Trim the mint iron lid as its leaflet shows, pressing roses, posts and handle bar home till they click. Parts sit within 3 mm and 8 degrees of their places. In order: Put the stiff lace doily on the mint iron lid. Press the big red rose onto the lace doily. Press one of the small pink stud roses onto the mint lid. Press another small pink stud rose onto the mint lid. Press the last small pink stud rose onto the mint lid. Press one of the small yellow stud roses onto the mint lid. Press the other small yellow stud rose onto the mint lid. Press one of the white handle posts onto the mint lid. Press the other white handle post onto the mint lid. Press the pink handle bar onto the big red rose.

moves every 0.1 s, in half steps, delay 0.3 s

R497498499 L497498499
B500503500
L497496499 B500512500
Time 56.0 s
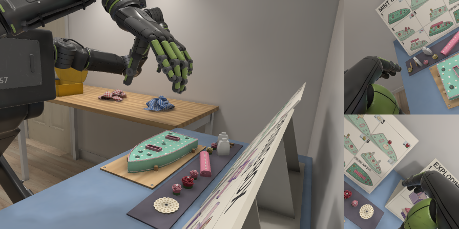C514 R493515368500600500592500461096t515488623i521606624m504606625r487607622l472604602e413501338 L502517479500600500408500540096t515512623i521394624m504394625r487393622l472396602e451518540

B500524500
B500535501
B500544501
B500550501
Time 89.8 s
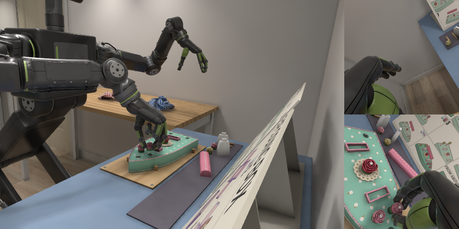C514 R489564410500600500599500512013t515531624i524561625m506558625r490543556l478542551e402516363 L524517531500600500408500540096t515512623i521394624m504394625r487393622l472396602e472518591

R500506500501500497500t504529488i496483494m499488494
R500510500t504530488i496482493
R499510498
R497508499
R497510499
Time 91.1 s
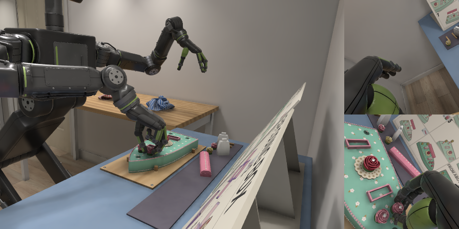C514 R490568410502600500599498512012t514532624i523561625m505557624r489543556l478542551e401518363 L523517531500600500408500540096t515512623i521394624m504394625r487393622l472396602e472518591

R499500498499500503500
hold
hold
hold
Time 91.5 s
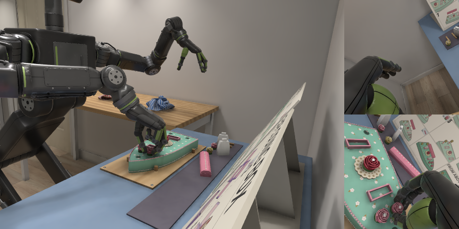C514 R490568410502600500599498512012t514532624i524561626m505557624r489543556l478542551e401518363 L523517531500600500408500540096t515512623i521394624m504394625r487393622l472396602e472518591

hold
R496502501501500502500t503524491i498487495m500490495
R496500501t501510497i499495498m500496498
R498498501t500499500i500501500m500501500
Rt500497500i500503500m500503500
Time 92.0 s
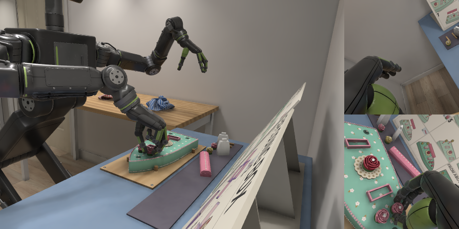C514 R490568410501600500599499512012t514532624i524561626m505556624r489543556l478542551e401518363 L523517531500600500408500540096t515512623i521394624m504394625r487393622l472396602e472518591

R496496501t500496500i500505500m500505500
R496492501t501494500i500507500m500511500r500498503l500500502
R499476498t501496500i500505500m500511500r500498506l501498505
R500456500t501497500i500503500m501507501r501498506l501496505
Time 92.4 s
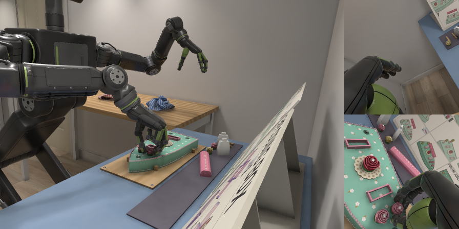C514 R490568410500600501599500512016t514529624i524563626m505558625r489543556l478542551e401518363 L523517531500600500408500540096t515512623i521394624m504394625r487393622l472396602e472518591

R507434507500502500500r500500503l501498505
R518424517500506500500r500500502l500500503
R545448535500512500500r500500502l500500502
R571480554500516500500r500500502l500500502
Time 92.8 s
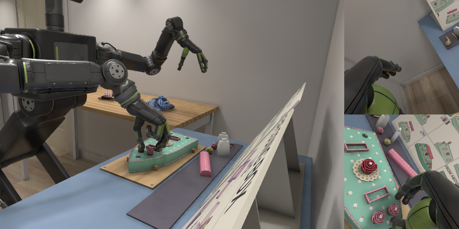C514 R490563410500600501599499512030t515524624i524569626m506570625r490540561l478540555e401516363 L523517531500600500408500540096t515512623i521394624m504394625r487393622l472396602e472518591

R583496565498520501500r500500502
R584498567498524501500r500500502
R583498565500526500500
R582498563501526497500
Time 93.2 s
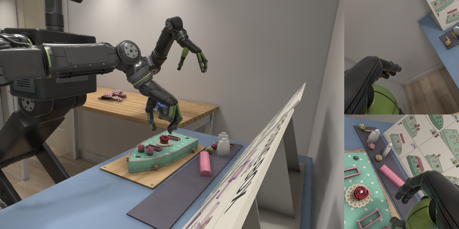C514 R499553418500600501600500504031t515524624i524570626m507570626r490540564l478539559e414511369 L523517531500600500408500540096t515512623i521394624m504394625r487393622l472396602e472518591

R582498563499526498500
R581498562499526498500
R582498563499524498500
R578502561499522498500
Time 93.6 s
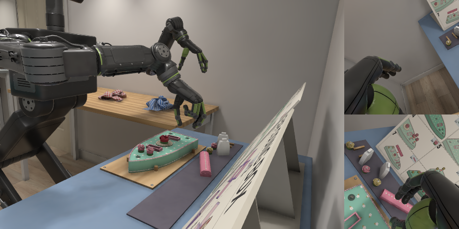C514 R518552433499600501599501485031t515524624i524570626m507570626r490540566l478539560e434510387 L524517531500600500408500540096t515512623i521394624m504394625r487393622l472396602e472518591

R563522549499518498500
R546544534499514498500
R523552516501510497500
R505544504
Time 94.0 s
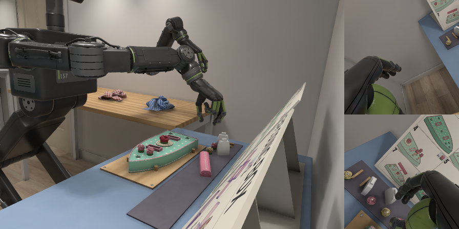C514 R536553447498600501594502467031t515524624i524570626m507570626r490540566l478539560e448508413 L524517531500600500408500540096t515512623i521394624m504394625r487393622l472396602e472518591

R499526496
R498508497
hold
hold
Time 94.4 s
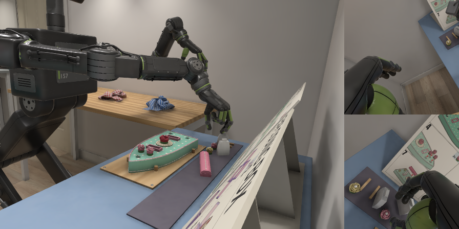C514 R543563452499600501592501460031t515524624i524570626m507570626r490540566l478539560e451512427 L524517531500600500408500540096t515512623i521394624m504394625r487393622l472396602e472518591

R494516499
R494534499499498498500
R494546499
R496546498t500504500i500494500m500494500
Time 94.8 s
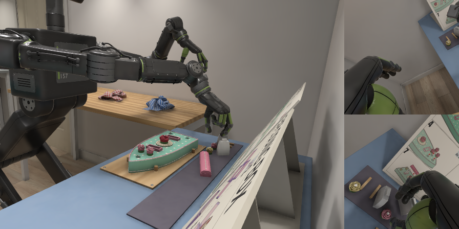C514 R543564452500600501592501460031t515524624i524570626m507570626r490540566l478539560e450513427 L523517531500600500408500540096t515512623i521394624m504394625r487393622l472396602e472518591

R494536499
R496520501t500504500i500494500m500494500
R497508499t500504500i500494500m500494500
Ri500494500m500494500
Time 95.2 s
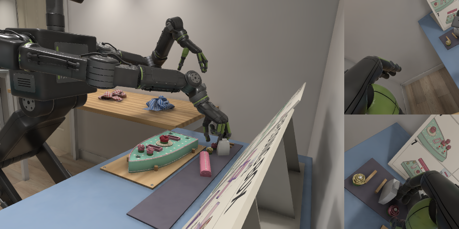C514 R543574452500600500592500461029t515524624i524568626m507569626r490540566l478539560e450518427 L524517531500600500408500540096t515512623i521394624m504394625r487393622l472396602e472518591

R496498498t500504500i500494499m500494499
Rt500503499i499498499m500498499
Rt501510497i499496498m499496497r500500498l501500498
Rt501517495i498494498m499494497r500500497
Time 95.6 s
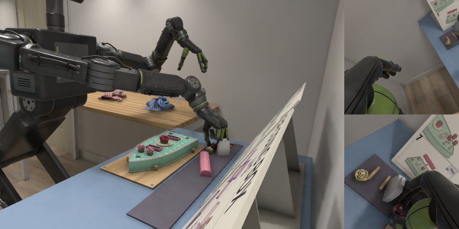C514 R543577452500600500592500461017t515529624i524561626m507561626r490540566l478539560e450519428 L523517531500600500408500540096t515512623i521394624m504394625r487393622l472396602e472518591

Rt501517495i498492498m499493497l501500497
Rt501517495i498491497m500492497r500500497
Rr500500497l501500498
R496496498l500500498
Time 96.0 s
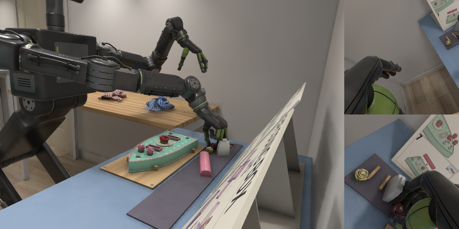C514 R543577452500600500592500461015t515530624i524560625m506560625r490540564l479539558e450520428 L524517531500600500408500540096t515512623i521394624m504394625r487393622l472396602e472518591

Rr500500497l500500498
hold
Rr500501497l500501498
hold
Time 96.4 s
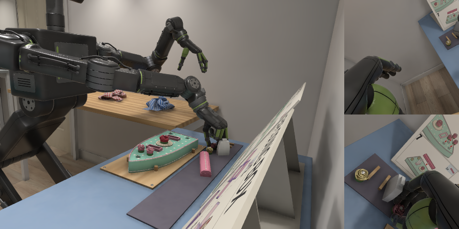C514 R543577452500600500592500461014t515530624i523559625m506559625r490540561l479539555e450520428 L524517531500600500408500540096t515512623i521394624m504394625r487393622l472396602e472518591

R497486499
R497468499r500501499l500501498
R497444499
R496420498
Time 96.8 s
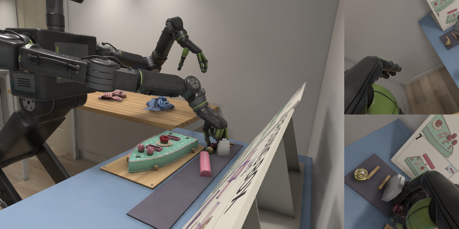C514 R543577452500600500592500461014t515530624i523559625m506559625r490541558l479540553e450519428 L523517531500600500408500540096t515512623i521394624m504394625r487393622l472396602e472518591

R491406494r499501499l500501499
R481406486498502501500
R461424470498504501500
R436452454500504500500
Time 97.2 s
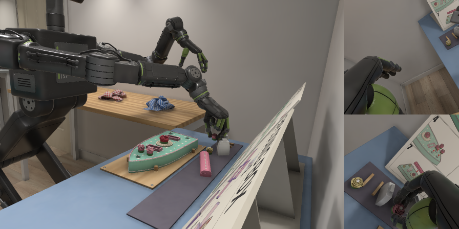C514 R543565452500600500592500461014t515530624i523559625m506559625r490541557l478541551e450514425 L524517531500600500408500540096t515512623i521394624m504394625r487393622l472396602e472518591

R420478440503506501500
R414494435501508502500
R412498436501508502500
R413500437501506502500
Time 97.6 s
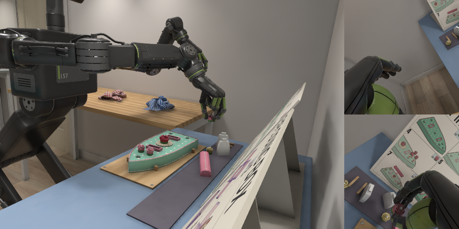C514 R535550446501600499591499459014t515530624i523559625m506559625r490542556l478542551e447505412 L524517531500600500408500540096t515512623i521394624m504394625r487393622l472396602e472518591

R413500437499506503500
R413500437499508503500
R415498436501508502500
R415500436501508502500
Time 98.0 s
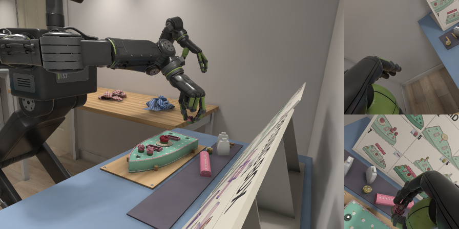C514 R516549432501600500589499454014t515530624i523559625m506559625r490542556l478542551e436504390 L523517531500600500408500540096t515512623i521394624m504394625r487393622l472396602e472518591

R416504438499506503500
R416510438499506503500
R427530447501506502500
R449556462500504500500
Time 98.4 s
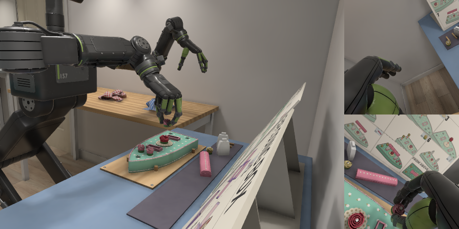C514 R498549418501600500586499449014t515530624i523559625m506559625r490542556l478542551e422504375 L523517531500600500408500540096t515512623i521394624m504394625r487393622l472396602e472518591

R471566478500502500500
R487556492t500517495i499492497r500501500
R496534501
R498512501
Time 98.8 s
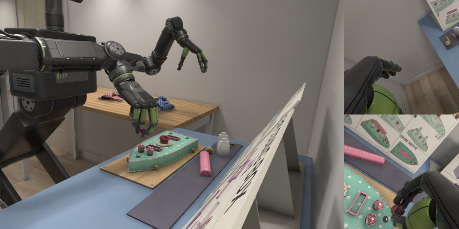C514 R483556407501600499584499446014t515530624i523559625m506559625r490542556l478542551e407508365 L523517531500600500408500540096t515512623i521394624m504394625r487393622l472396602e472518591

hold
hold
hold
hold
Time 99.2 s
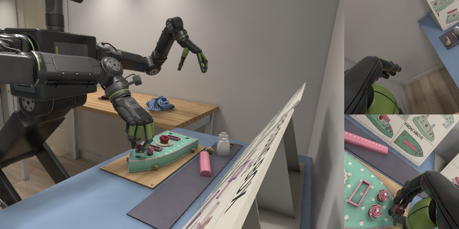C514 R482564406500600500584500445014t515530624i524559625m506560625r490543556l478542551e406512365 L524517531500600500408500540096t515512623i521394624m504394625r487393622l472396602e472518591

hold
R500500500
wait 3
R497500499t502525491i498488496m499489495
R496506501t503529488i497486495m499486494
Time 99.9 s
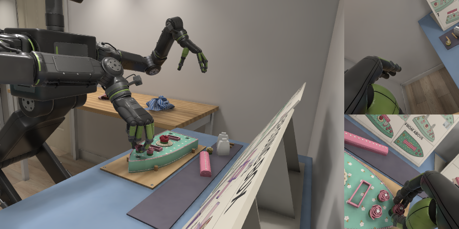C514 R482564406500600500584500445014t515530624i524559625m506560625r490543556l478542551e406512365 L523517531500600500408500540096t515512623i521394624m504394625r487393622l472396602e472518591

R494510499501502502500t503530487i497485494m499485493
R496510498i497484494
R497508499500500500500t503529488
R497508499
R497510499
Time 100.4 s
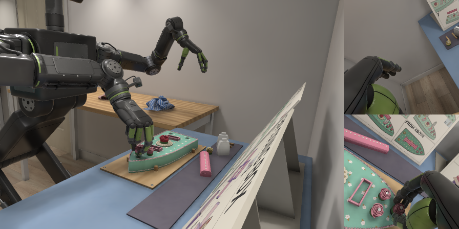C514 R482566406499600500583500445013t515532624i524559625m506560626r490543556l478542551e406513365 L523517531500600500408500540096t515512623i521394624m504394625r487393622l472396602e472518591

R497510499
R497512499
R497516499
R497520499
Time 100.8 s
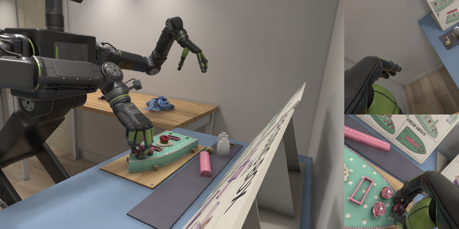C514 R482568406500600500583500445013t515532624i525559625m506560625r490543556l478542551e406514365 L523517531500600500408500540096t515512623i521394624m504394625r487393622l472396602e472518591

R497524499
R497528499
R501500497500500500500
R499498498501500502500
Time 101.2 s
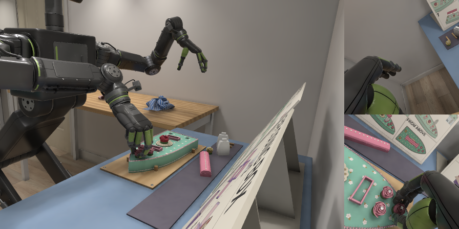C514 R482568406501600500583499445012t514531624i525558625m506559625r490543556l478542551e406514365 L523517531500600500408500540096t515512623i521394624m504394625r487393622l472396602e472518591

hold
hold
hold
hold
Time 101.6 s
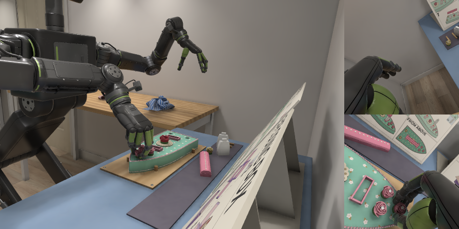C514 R482569406500600500583500445012t514532623i525558625m506560625r490543556l478542551e406514365 L524517531500600500408500540096t515512623i521394624m504394625r487393622l472396602e472518591

hold
Rm500484492
Li501500500r500511501l500502501
Li502500500m501500500r500542494l502524507
Li502500500m502500500r502563467l506554496
Lr503551448l507561468
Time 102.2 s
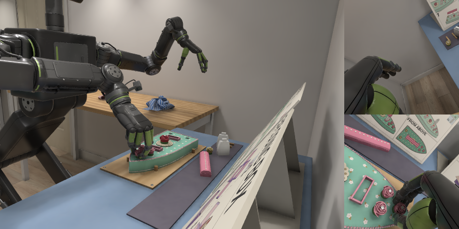C514 R482569406500600500583500445012t514532623i525558625m506560625r490543556l478542551e406514365 L523517531500600500408500540096t515512623i521394624m504394625r487393622l472396602e472518591

Ll505539455
Ll501511465
Ll500500486
Rt504527489i496486494 Lt500499500i501501500m500501500r500499495l500499493
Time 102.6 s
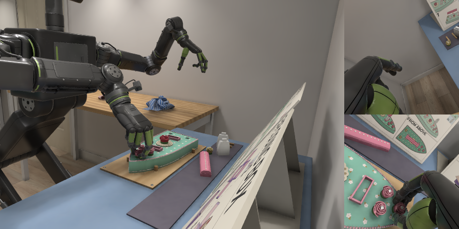C514 R482569406500600500583500445012t514532623i525558625m507560625r490543556l478542551e406514365 L523517531500600500408500540096t515512623i523395624m506394625r489457591l477450597e472518591

Rt502514496i498493498m499492497 L502504492500498500500t500488501i500515501m500512500
R498498501t500499500i500501500m500500501 L508516480500496500500i500515501
R498496501t500498500i500502500m500502500 L518532462500494500500t500486501i500513500m500512500
R497496499t500496500i500504500m500504500 L526548445500490500500t500488500i500511500m500512500
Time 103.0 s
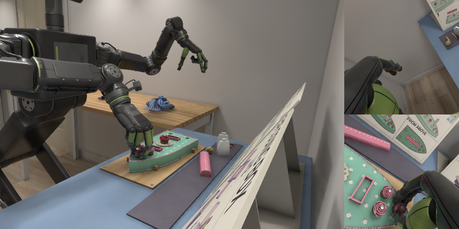C514 R482569406500600500583500445012t514532623i525558625m507560625r490543556l478542551e406514365 L523517531500600500408500540096t515512623i523395624m506394625r490461569l478462562e472518591

R499494498500500500500t500493500i500510500m500508499r500499502l500499502 L532556436500484500500t500487500i500512500m500512500
Rt501493501i499509500m499508499r500497504l500499503 L533560430500482500500t500488500i500512500m500512500
R497486499t501498500i499505499m499504499r500498506l501498506 L534562428501480497500t500488500i500512500m500512500
R497474499i499501500r500499504l501499503 L535562429501478497500t500490500i500505500m500512500
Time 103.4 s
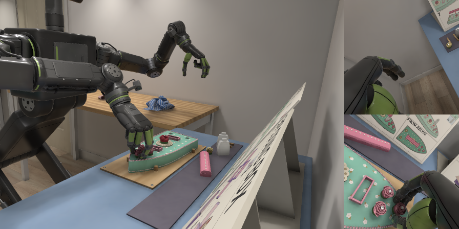C514 R482568406500600500583500445018t514529624i525561626m507563626r490543556l478542551e406514365 L528524523500600500406500535070t515496624i523413625m506409625r490460566l478461559e476522585

R498454497m500499500l501498503 L533562430500478500500t500492500i500505500m500505500
R499434491t500501500r500500502l501499503 L535562429500478500500t500498500i500503500m500505500
R505432471 L535562429501478497500t500497500
R509444441r500500502 L535560429501480497500t500494499i500504500m500505499r500500499
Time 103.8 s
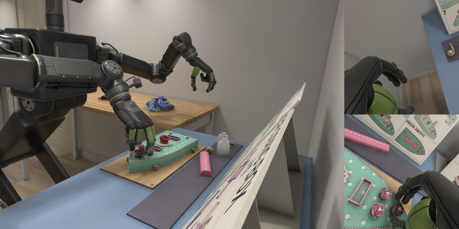C514 R482566406500600500583500445030t515524624i524569625m506569625r490540562l478540556e406513365 L536538507500600500402500520040t515481624i523427625m506425625r490460566l478461559e482529572

R512454423r500500502l500500502 L534560428499480498500t500499500i500501500m501501500r499500500
R513458415r500500502l500500501 L535560426499480498500t500501500r499500500
R513462417 L537556428502482499500t500502500r500500501
R513464425 L536550431502486499500i500499500m500499500r501500500
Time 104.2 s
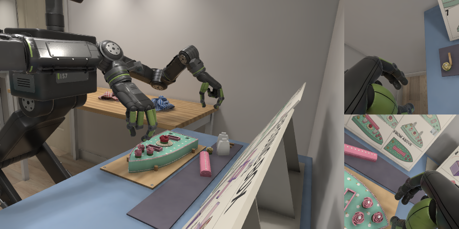C514 R483553399500600500583500445029t515525624i524569626m507569625r490540564l479539558e402507363 L544552491500600500400500504031t515476624i523431625m506431625r490460566l478461559e486534556

R509478444 L529540443499490498500
R504498466 L521526460499494498500
R500506486 L512512478
R501504497
